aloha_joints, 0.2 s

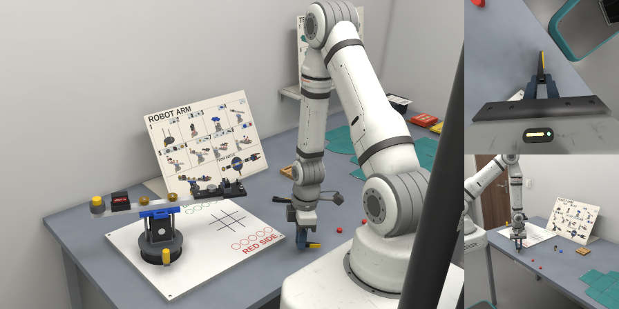R joints 20 45 137 1 -2 105, 377 -114 32, 0 0 -100, -81 59 0, 17. Torso joints 582. Base. Camera -296 705 827, 68 -57 -45, -63 -77 2
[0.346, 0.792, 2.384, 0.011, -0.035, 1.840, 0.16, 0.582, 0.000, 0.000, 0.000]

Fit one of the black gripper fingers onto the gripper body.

[0.312, 0.663, 2.393, -0.001, 0.086, 1.864, 0.00, 0.582, 0.000, 0.000, 0.000]
